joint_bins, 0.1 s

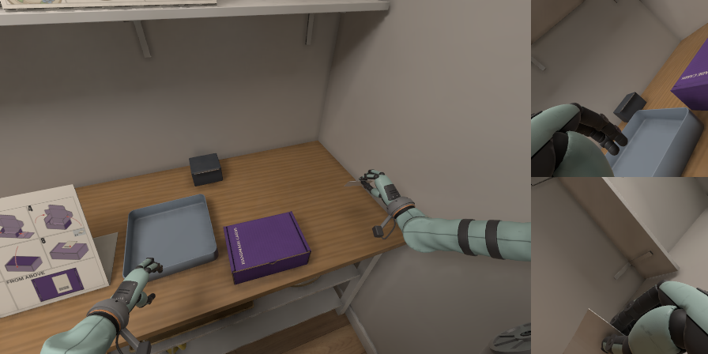R joints 16 85 -56 103 92 59 -42, 478 -459 1049, 85 -1 -53, 53 0 85, 0, tips 13 36 104, 18 46 106, 3 44 105. L joints 27 60 -65 134 4 -68 96, 379 142 983, 40 -14 -90, -85 31 -43, 42, tips 13 -12 104, 18 -66 105, 4 -66 105. Torso joints 371. Base. Head -17 40. Camera 82 -28 1510, 72 -22 -66, -30 -96 0

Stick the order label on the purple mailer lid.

128 128 128 128 127 128 129 0 128 128 128 128 128 128 128 128 128 128 128 128 128 128 127 128 133 128 128 128 128 128 128 128 128 128 128 128 128 128 128 128
